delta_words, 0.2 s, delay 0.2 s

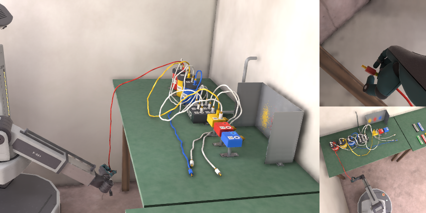R -238 1251 1960, 49 3 87, -86 15 48, 8, tips 18 28 104, 18 67 105, 6 36 87, -8 31 78, -18 33 70. Base. Camera 1518, 2 38 93, 100 -5 0

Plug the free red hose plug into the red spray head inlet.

R right 1 away 1 close 3t500503500i501497500m500500500r500500500l501499500 B500500500
